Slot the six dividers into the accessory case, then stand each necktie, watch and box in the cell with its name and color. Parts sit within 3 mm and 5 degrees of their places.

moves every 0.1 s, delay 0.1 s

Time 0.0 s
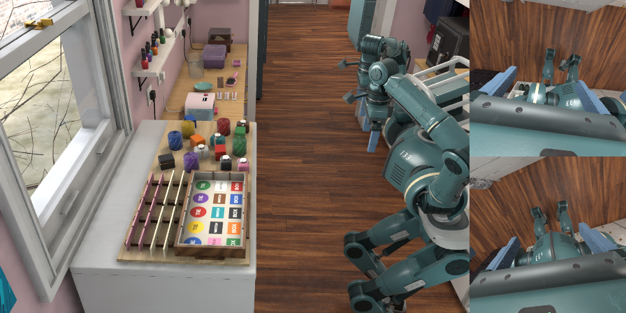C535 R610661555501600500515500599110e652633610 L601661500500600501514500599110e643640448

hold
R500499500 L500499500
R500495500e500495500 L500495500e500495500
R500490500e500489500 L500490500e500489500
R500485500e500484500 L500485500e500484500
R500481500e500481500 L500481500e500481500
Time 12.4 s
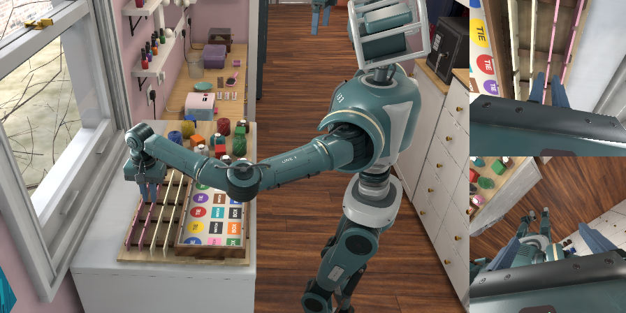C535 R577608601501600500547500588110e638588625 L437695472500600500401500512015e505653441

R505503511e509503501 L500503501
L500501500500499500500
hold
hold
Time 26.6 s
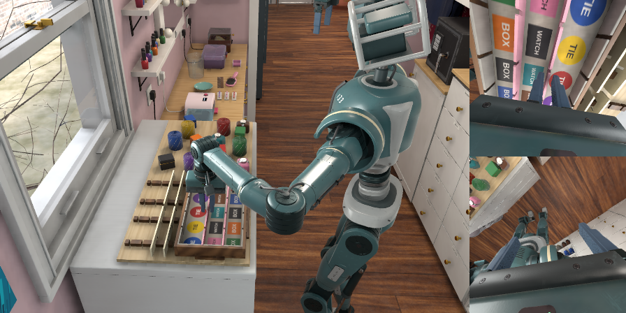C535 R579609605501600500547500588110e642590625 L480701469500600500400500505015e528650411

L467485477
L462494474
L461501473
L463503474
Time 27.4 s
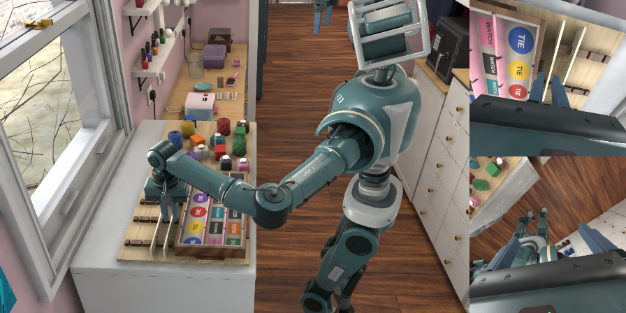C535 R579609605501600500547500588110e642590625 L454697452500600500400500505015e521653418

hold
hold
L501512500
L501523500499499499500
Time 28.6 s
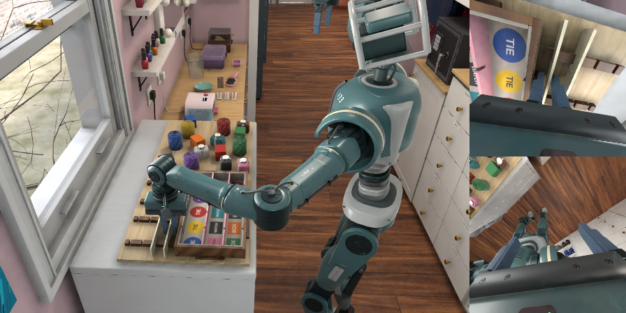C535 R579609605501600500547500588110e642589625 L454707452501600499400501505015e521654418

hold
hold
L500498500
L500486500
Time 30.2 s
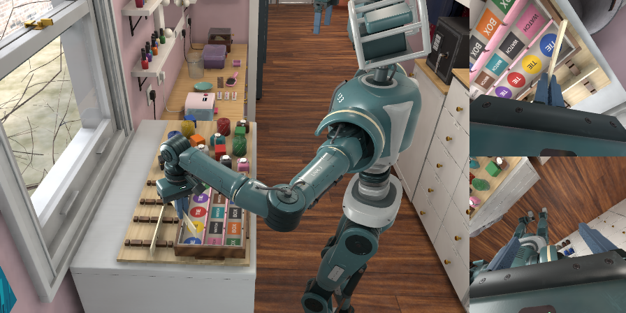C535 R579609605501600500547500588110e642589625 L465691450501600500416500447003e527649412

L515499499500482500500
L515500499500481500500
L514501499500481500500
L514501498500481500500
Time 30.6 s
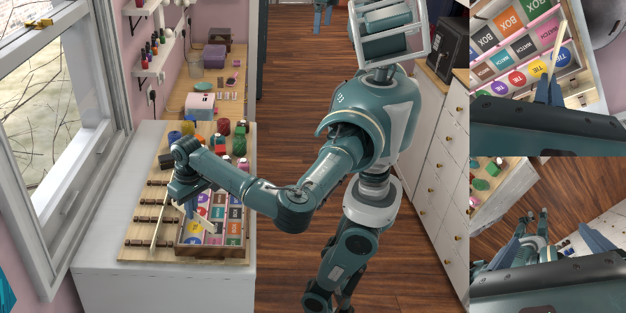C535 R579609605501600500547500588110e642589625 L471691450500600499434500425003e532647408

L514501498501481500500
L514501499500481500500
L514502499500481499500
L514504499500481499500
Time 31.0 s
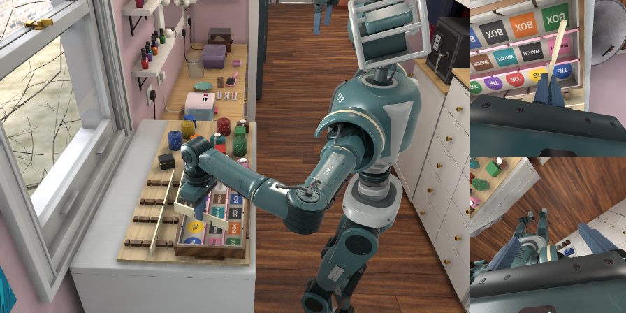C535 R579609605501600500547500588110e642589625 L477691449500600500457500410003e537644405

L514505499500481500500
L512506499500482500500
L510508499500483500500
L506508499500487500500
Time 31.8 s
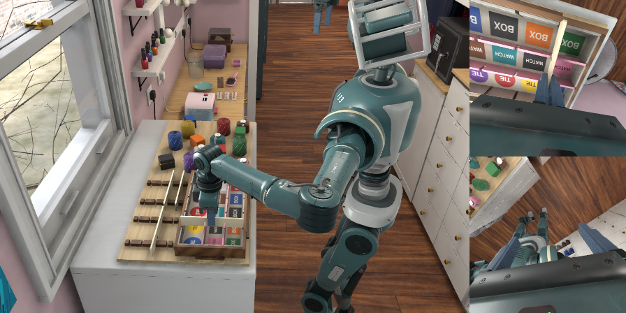C535 R579609605501600500547500588110e642589625 L484696448500600500495500400003e543640402

hold
L500502500
L500504500
L501505500
L501505500
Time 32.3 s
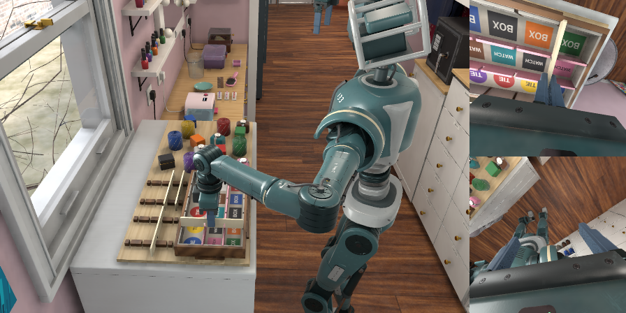C535 R579609605501600500547500588110e642589625 L484697448500600500495500400003e543640402

hold
L500502500
L499501500
L498501500
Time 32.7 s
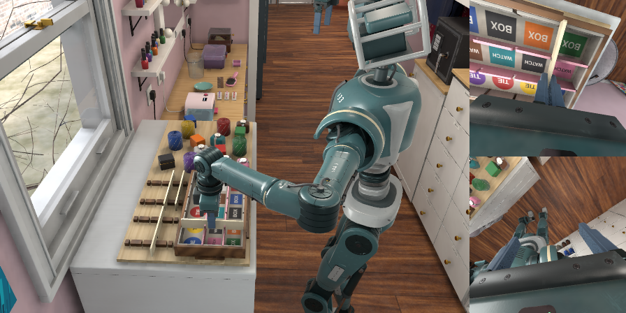C535 R579609605501600500547500588110e642589625 L484699448500600500495500400003e543640402

hold
L499501500
L500503500
L500506500
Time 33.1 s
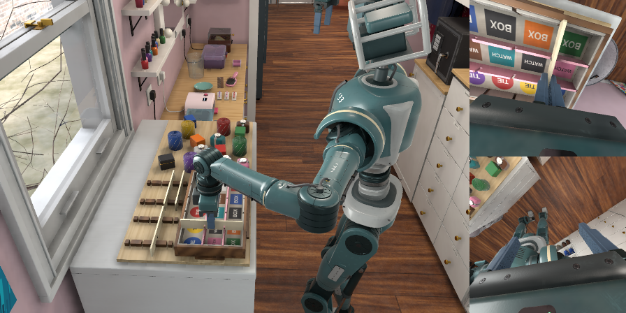C535 R579609605501600500547500588110e642589625 L484699448500600500495500400003e543641402

hold
hold
hold
L500510500
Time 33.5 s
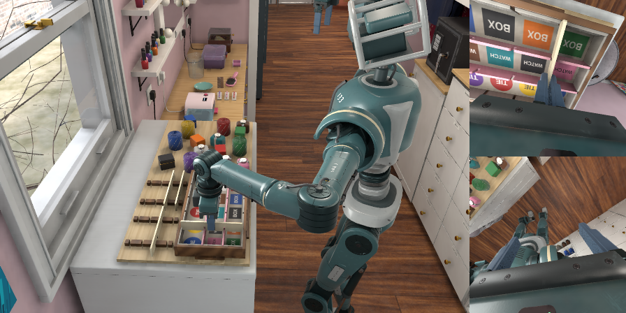C535 R579609605501600500547500588110e642589625 L484700448500600500495500400003e543640402

L500518500
L500516500
L500508500500500500512
hold
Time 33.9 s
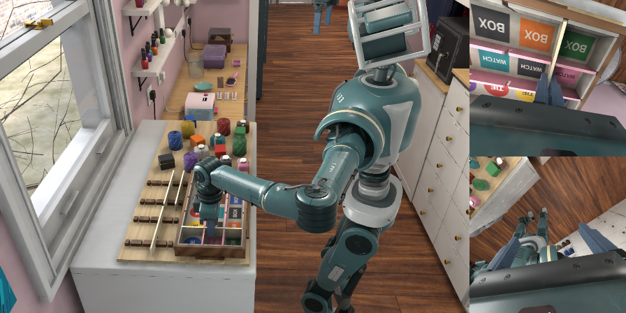C535 R579609605501600500547500588110e642589625 L484706448500600500495500400004e543641402

L500502500
hold
L500498500
L500486500
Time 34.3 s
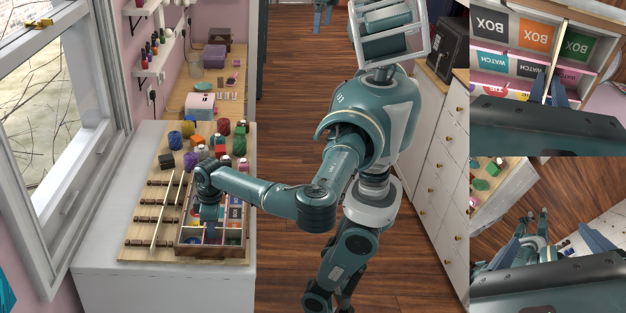C535 R579609605501600500547500588110e642589625 L484706448500600500495500400015e542641402

L500475500500499500500e501502499
L496475500500493500500
L492482501500486500500
L488490501500483500500
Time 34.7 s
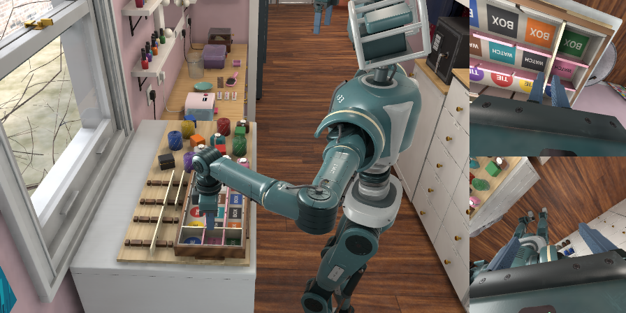C535 R579609605501600500547500588110e642589625 L483697448500600500502500400015e543642402

L484494501500482500500
L483497501500482500500
L483498501500481500500
L484498501500481500500
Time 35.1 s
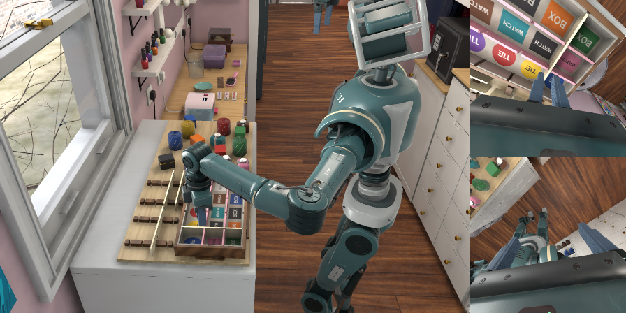C535 R579609605501600500547500588110e642589625 L476695449500600500529500404015e538644404

L484499501500482500500
L483500501500482500500
L483500501500482500500
L483499501500482501500
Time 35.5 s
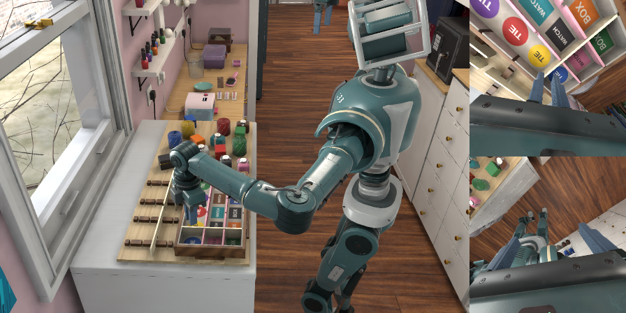C535 R579609605501600500547500588110e642589625 L469695449501600500554500416015e532647408

L483500501500481501500
L484500501500482500500
L483500501500482500500
L483500501500482500500
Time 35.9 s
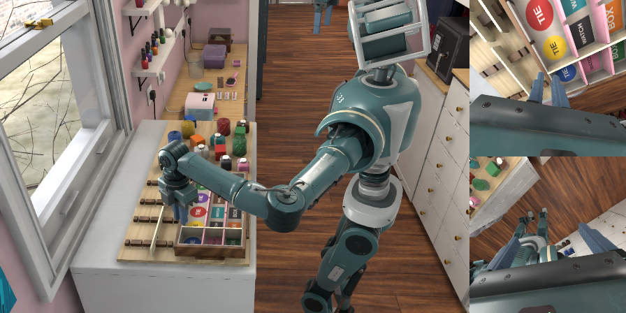C535 R579609605501600500547500588110e642589625 L462694450500600500575500434015e527650412

L483501501500482500500
L483501501500481500500
L483501501499481500500
L484501501499482500500
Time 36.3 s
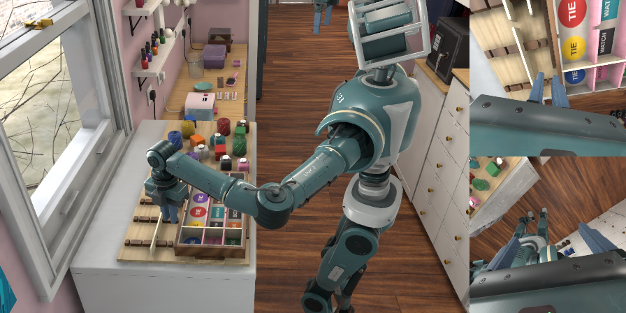C535 R579609605501600500547500588110e642589625 L454695450501600500591500458015e522652417

L484502501500482501500
L484503501500482501500
L485505501500483500500
L489506501500487500500e493499508
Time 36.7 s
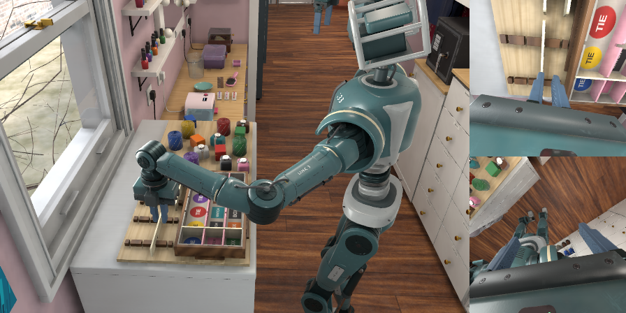C535 R579609605501600500547500588110e642589625 L448696451500600500599500483015e517654422

L493505500500491500500
L498502500500495500500
L500501500
hold
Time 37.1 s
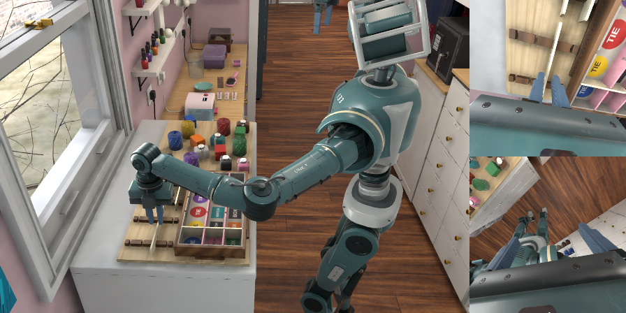C535 R579609605501600500547500588110e642590625 L445697451501600500600499495015e515654425

hold
L500511501
L500522501
L500524501499500500500
L499519501
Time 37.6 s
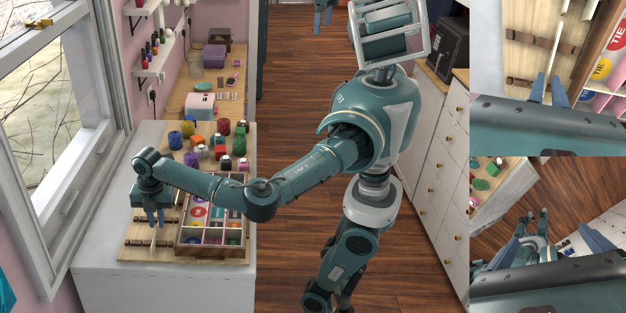C535 R579609605501600500547500588110e642590625 L445702451500600500600500495015e515655425

L500510501
L500504500
hold
hold
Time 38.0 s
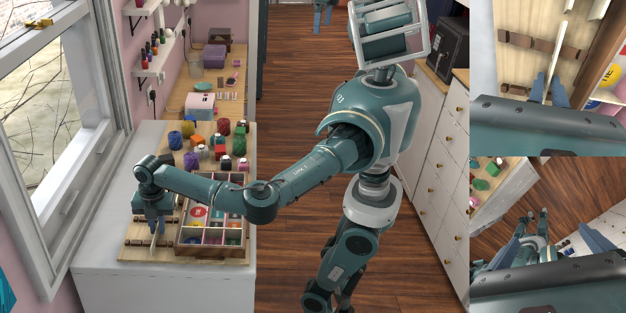C535 R579609605501600500547500588110e642590625 L445707452500600499600500495015e515657425

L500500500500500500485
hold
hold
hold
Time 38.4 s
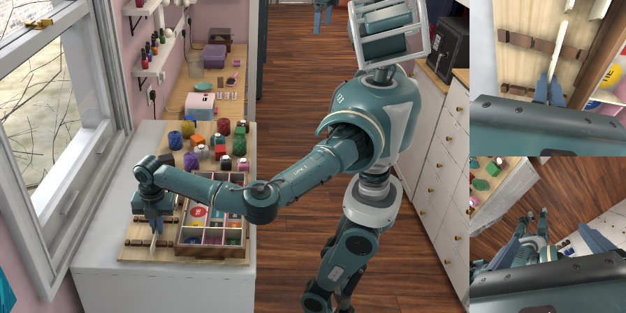C535 R579609605501600500547500588110e642590625 L445707452500600499600500495004e515657425

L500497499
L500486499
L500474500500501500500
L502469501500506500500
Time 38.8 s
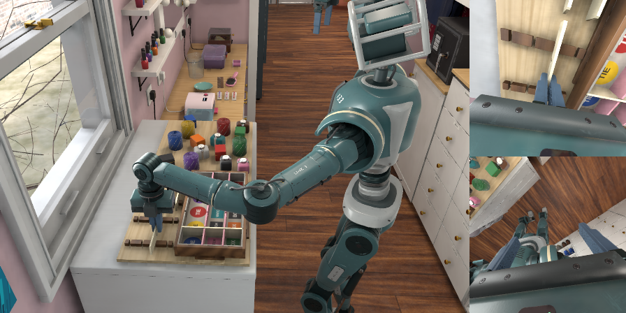C535 R579609605501600500547500588110e642590625 L445704451500600499600500495004e515656425

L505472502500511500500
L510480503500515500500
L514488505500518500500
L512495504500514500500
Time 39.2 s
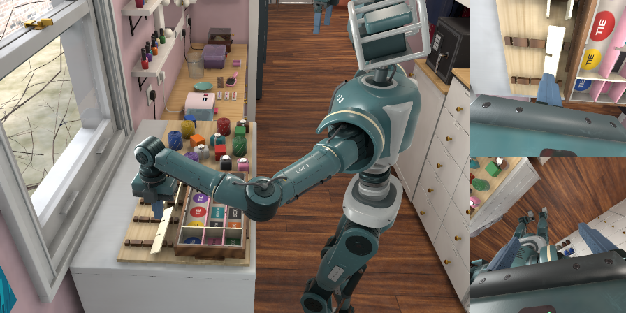C535 R579609605501600500547500588110e642590625 L448693453500600499597500477000e516653424

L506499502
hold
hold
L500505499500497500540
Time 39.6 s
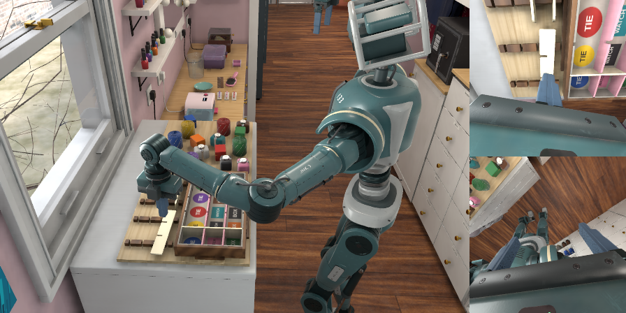C535 R579609605501600500547500588110e642590625 L450692453500600499595500469000e517652422

L499510498500494500540
L499513497500493500539
L499513497500493500500
L499513498501493500500
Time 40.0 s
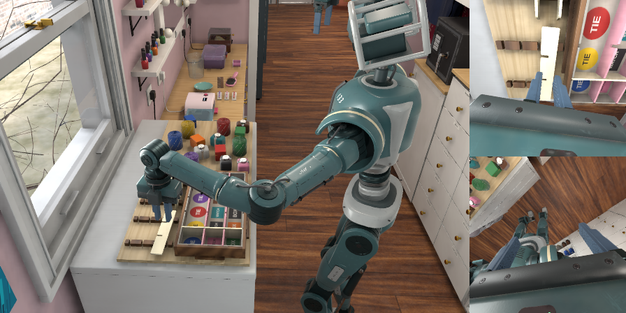C535 R579609605501600500547500588110e642590625 L450697452500600499597500477025e518653421

L499512498501493500500
L499512497500493500500
L499513498500493500500
L500513499
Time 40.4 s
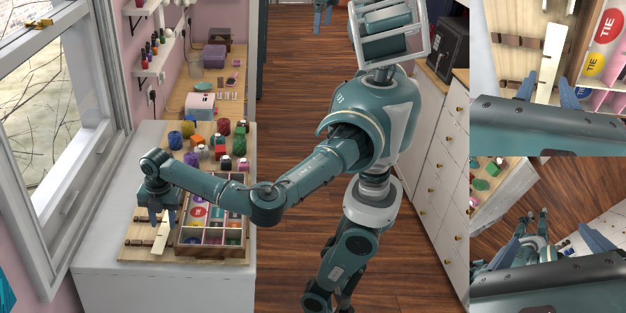C535 R579609605501600500547500588110e642590625 L450702451500600500599500487042e518654421

L500514500
L500510500
L500505500
L500502500
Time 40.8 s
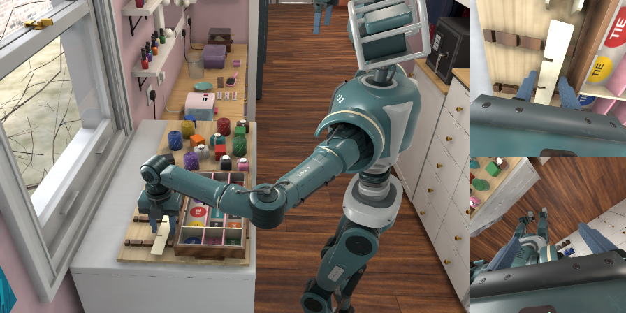C535 R579609605501600500547500588110e642590625 L450707451500600500599500489042e519656420

R499501499499500500460 L500501500500500500482
R495506495497500502460e497505506
R489512489494500504460e493511512 L500499500
R482518483489500506460e490517518 L500496501
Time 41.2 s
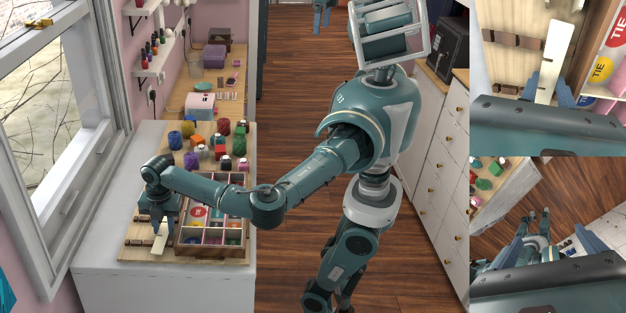C535 R578611604499600497547503588092e641590626 L450707451500600500599500489031e519656420

R477523478485500507460e487521522 L500491500
R475526476484500508460e488523521 L500482500500500500492
R475526476484500508464e492520516 L500472500
R475525475484500508500e496517512 L500461501500501500500
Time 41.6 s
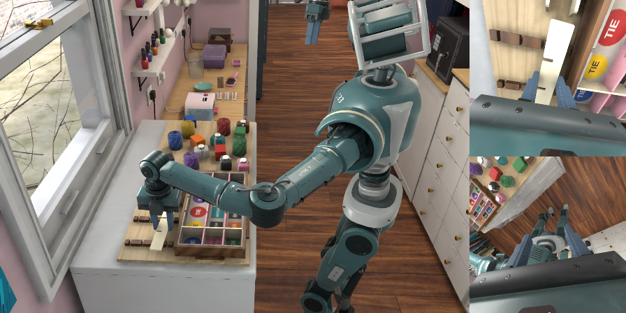C535 R568621594488597477545526585056e636599635 L450701451500600500599500489031e519655420

R475524475484500509500 L501453502500502500500
R475524476485500509500 L506451507500504499500
R475524477485500509500 L511455514500505499500
R475524476484500509500 L518465524500506500500
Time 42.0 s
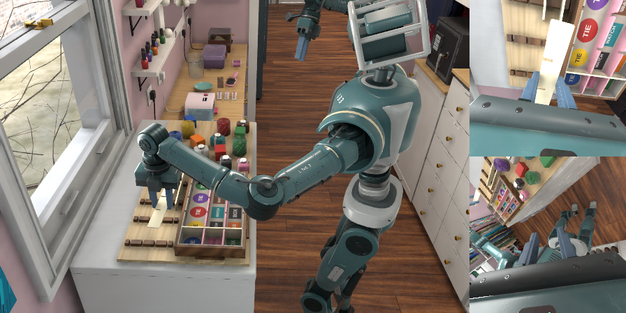C535 R557632584477587456541550577034e634606640 L451682453500600500599500485031e517651422

R475525476484499508500e492515509 L525476533500506500500e499492501
R475524477484499508500e490513507 L529488538500506500500e500493499
R475524476484500509500 L530496540500505499500e500494499
R475524476484500509500 L531501541500505499500e498495502
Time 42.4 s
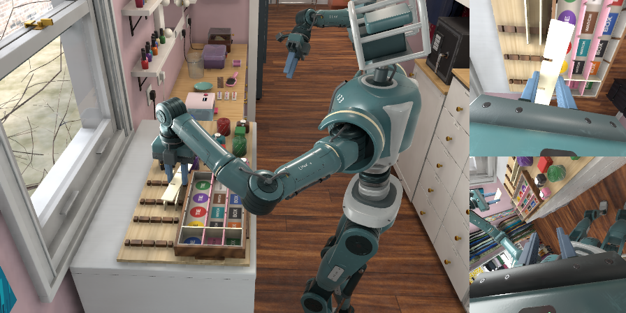C535 R546642573468570437533571562034e630612643 L462673467499600499597501477031e516648423

R475524477485500509500 L531501542501506499500e496497505
R475524478485500509500 L531501542501506499500e494496508
R475524477484500509500 L531501542501506499500e492493511
R475524477484500508500 L532501542500506499500e490492514
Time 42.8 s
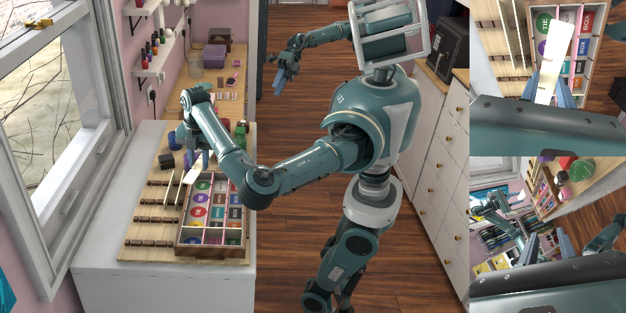C535 R536652563460550423523587544034e622621646 L476672485500600500595500468031e514646425

R476524478485500508500 L532501541500505499500e489493516
R476523478485500509500 L531500542501505499500e488488520
R476523479484501509500 L530500541501506500500e488489521
R476524479484501508500 L531500541501506500500e488486524
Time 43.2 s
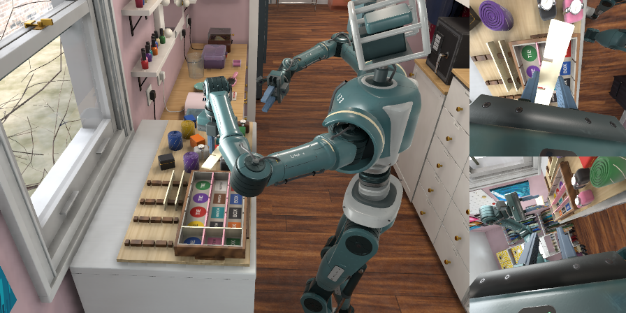C535 R525662554455526414512597523034e609637648 L489673503500600500592500461031e509641432

R477524480485500508500 L529501539500505499500e488487526
R481519484488500507500 L523500531500504499500
R487514488491501505500 L517500522500503500500e493494518
R494507494495501502500 L509499511e498493507
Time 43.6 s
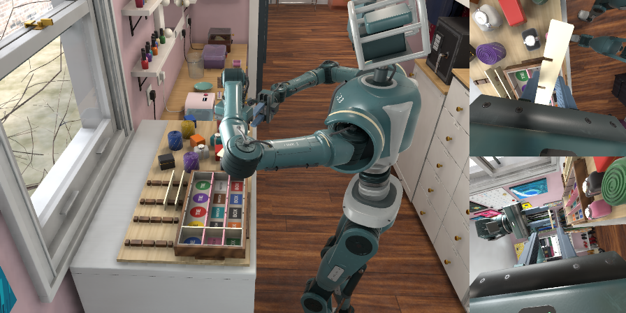C535 R516670546454503411501600503034e600665643 L501673518500600499589500454031e504636443

Le500497501
R500500500500500500500
hold
hold
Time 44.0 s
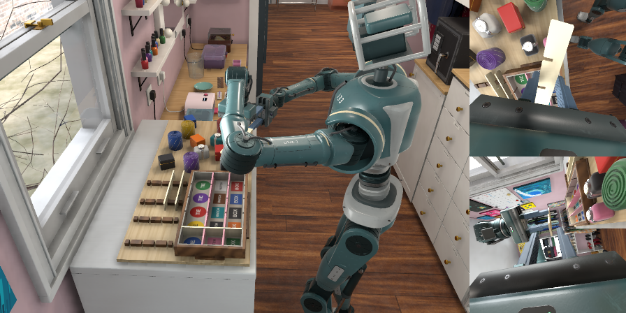C535 R516671545453500412500600500034e600672640 L502673519500600500589500454031e504635446

hold
R495501491e492507493
R491502481e485511488
R489503477e482510486
R490502478e483507487
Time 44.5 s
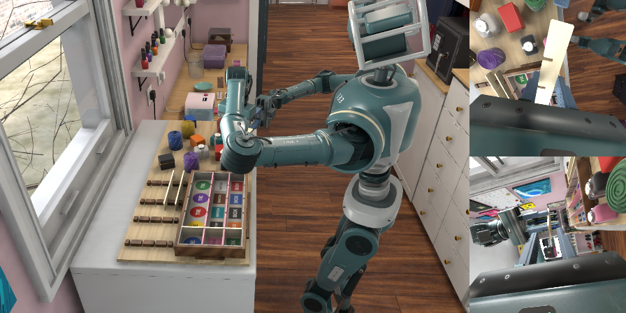C535 R514672541454500411500600500034e597675638 L502673519500600500589500454031e504635446

R491502482e485506488
R493502485e489506490
R496501491e493505493
R498500495
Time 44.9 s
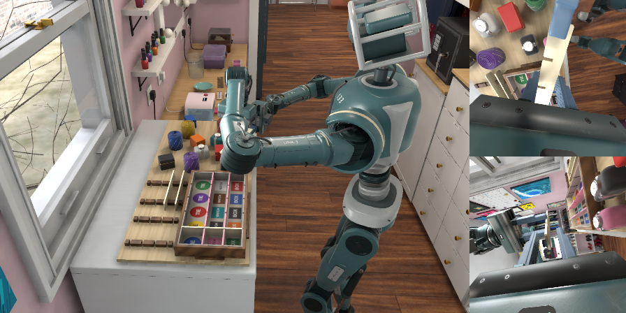C535 R510673533454500411500600500034e590678632 L502673519500600500589500454031e504635446

R499500498
hold
hold
R500500500500500500466
hold
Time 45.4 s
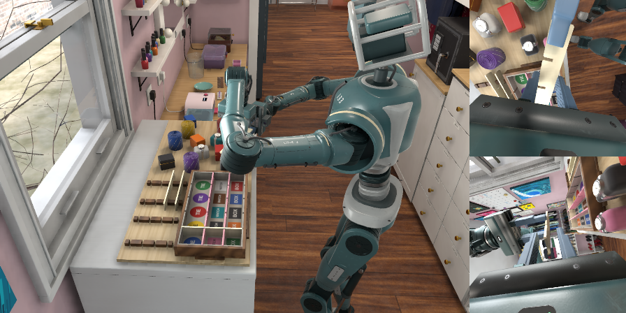C535 R509673532453500411500600500034e589678632 L502673519500600500589500454031e504635446

hold
hold
hold
hold
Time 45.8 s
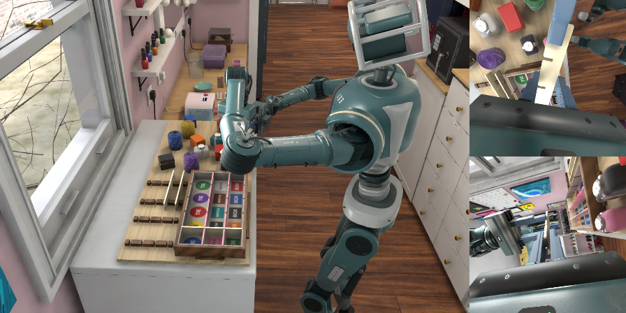C535 R509673532453500411500600500006e589678632 L502673519500600500589500454031e504635446

hold
hold
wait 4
L500500500500500500515
hold
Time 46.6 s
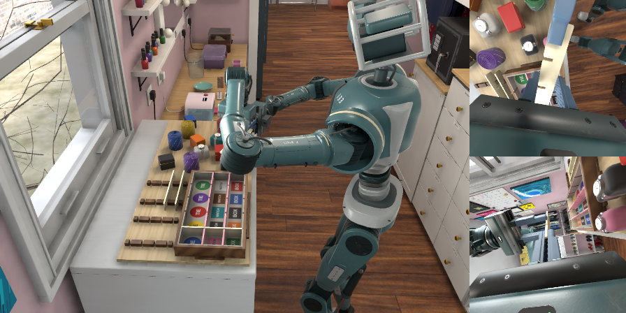C535 R509672532453500411500600500003e589678632 L502673519500600500589500454031e504635446

hold
hold
L500498500
L500490500e501492500
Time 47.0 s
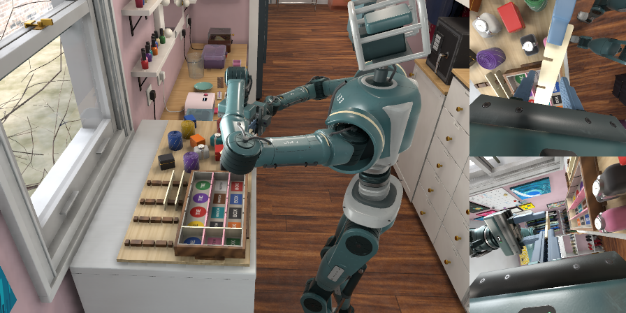C535 R509673532454500411500600500003e589678632 L502673519500600500589500454046e504635446

L500482500500501500500e503482501
L500478501e504479500
R500500500499500499500 L499480501501502500469e505480500
R500500500496500493500e501504498 L498488501
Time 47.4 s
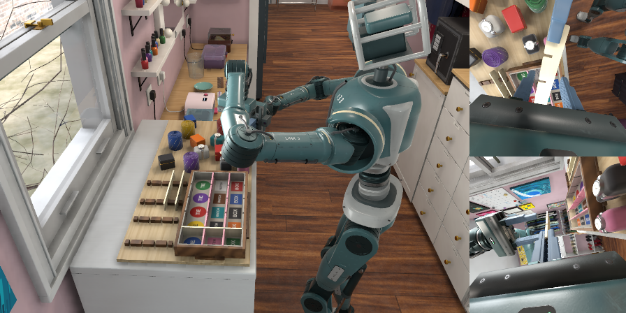C535 R509673532453500411500600500003e589678632 L502666519500600500588500453046e505629446

R500500500493500487500 L499496500
R500500500491500484500
R500500500491500483500
R500500500491500483500
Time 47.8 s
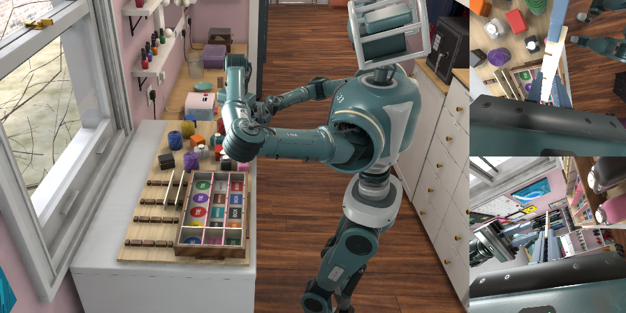C535 R509672532453500411516598491003e589679631 L501663519500600501588500452015e506626446

R500500500491500484500
R500500500491500484500
R500500500491500483500
R500500500491500483500
